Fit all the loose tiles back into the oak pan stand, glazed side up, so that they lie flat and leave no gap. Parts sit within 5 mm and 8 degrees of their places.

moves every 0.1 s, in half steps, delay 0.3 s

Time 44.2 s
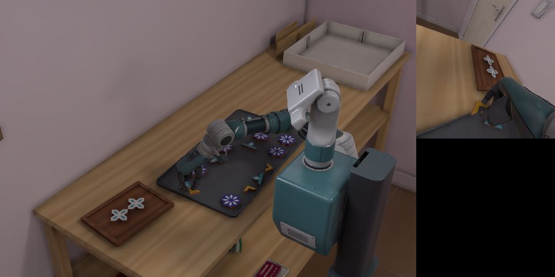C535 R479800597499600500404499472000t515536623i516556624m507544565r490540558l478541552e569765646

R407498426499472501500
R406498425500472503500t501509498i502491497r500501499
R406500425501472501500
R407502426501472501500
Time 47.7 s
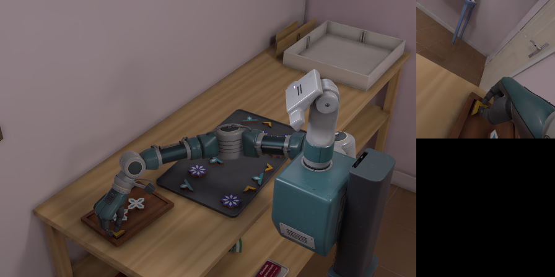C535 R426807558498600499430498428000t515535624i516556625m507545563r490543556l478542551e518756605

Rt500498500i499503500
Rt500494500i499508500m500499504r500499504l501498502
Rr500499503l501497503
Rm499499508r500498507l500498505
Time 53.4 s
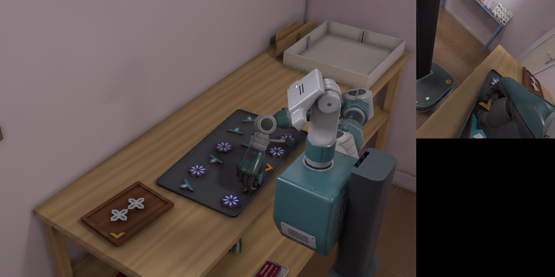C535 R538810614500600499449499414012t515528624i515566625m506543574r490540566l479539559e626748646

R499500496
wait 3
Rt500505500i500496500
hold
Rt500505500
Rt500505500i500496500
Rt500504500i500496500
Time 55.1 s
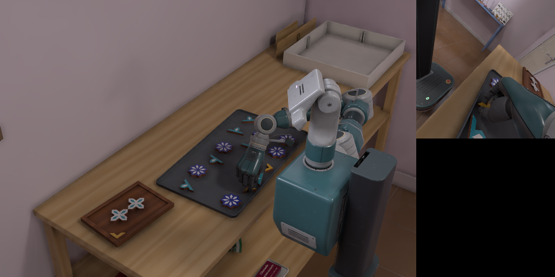C535 R538810614500600499449499414000t515536625i516558626m506544574r490540566l479539559e626748647

R501478496i502490496m500500497r500500497l501501497
R486464497m500500497r500500497l501500498
R462454498500502500500i501489496m500500497l500500498
R429458497500504500500m500500497r500500497l500500498
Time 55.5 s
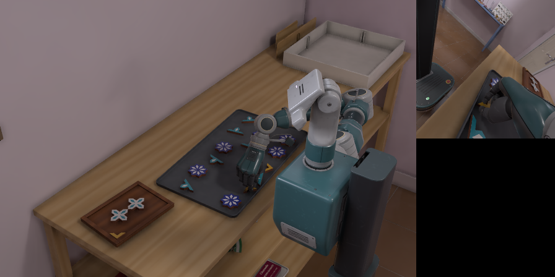C535 R538809614500600499449499414000t515538624i516557625m506544571r491540563l479539557e626748646

R400472495500506500500e404512525
R383486495500508500500m500500497r499500497l500501498
R378494494500508500500
R378498494501508501500m500500497r500501498l500501498
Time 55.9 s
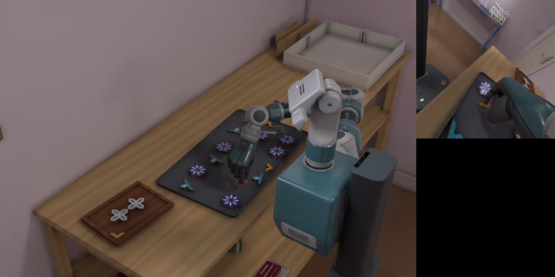C535 R524801614500600498447498415000t515538624i516557625m506544567r491540559l479540554e613750651

R378498494501508501500
R377500495501508501500e388504490
R377500495501508501500t502512496m500501499r499502499l500501499
R377500495501508501500
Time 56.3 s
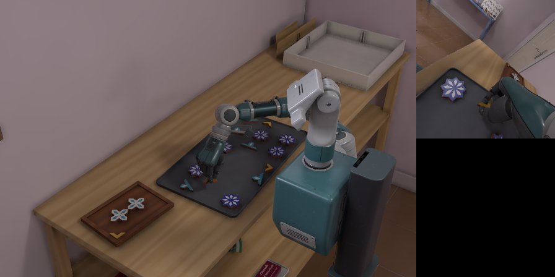C535 R501800614500600498443499418000t515538624i516557625m506544564r490540557l479541552e594753653

R377500495501508501500
R377500495501508501500
R377502495501508501500e394496444
R390508497503506503500e401496440
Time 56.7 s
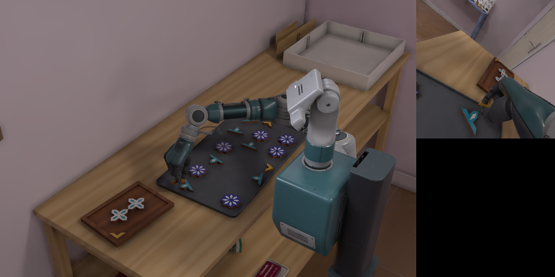C535 R471800614501600498438499422000t515538624i516557625m507545563r490542556l478542551e563754647

R412516497503506503500e421502443
R439520498e445506453
R466520500
R486514500501502501500
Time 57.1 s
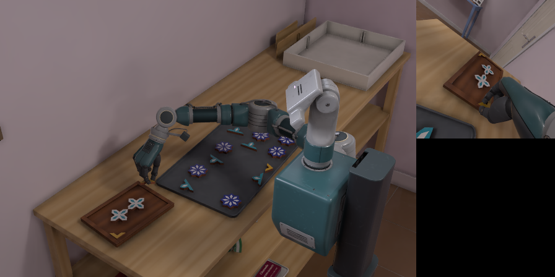C535 R447802613500600499434499425000t515538624i516557625m507545563r490542556l478542551e542753635

R497506500
hold
hold
hold
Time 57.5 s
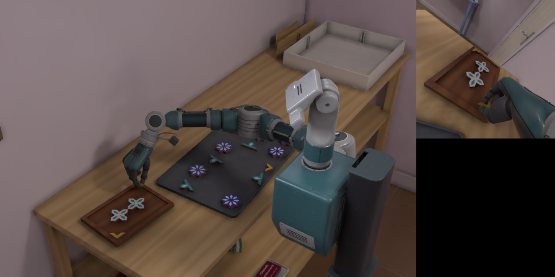C535 R442805614500600499433499426000t515538624i516557625m507545563r490542556l478542551e537754631

R501504496501506501500
R503506494500510503500
R504506496499508501500
R501504499
R500504497
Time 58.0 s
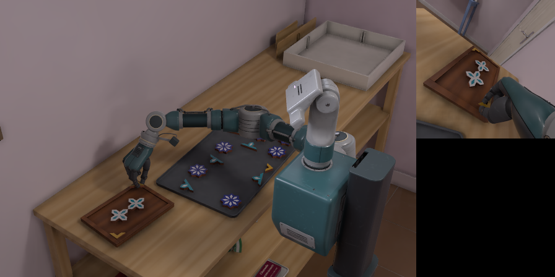C535 R442805613499600500431499427000t515538624i516557625m507545563r490542556l478542551e539755632

R501504496
hold
R501500499
hold
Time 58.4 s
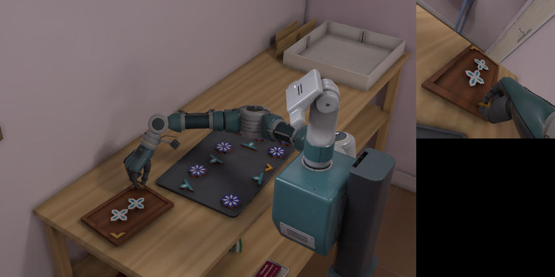C535 R442807613499600499429498429000t515538624i516557625m507545563r490542556l478542551e539756632

R500500497
Rt501508497i501492497r500501500
Rt500503499i500497499
Rt500499500i500501500r500499500
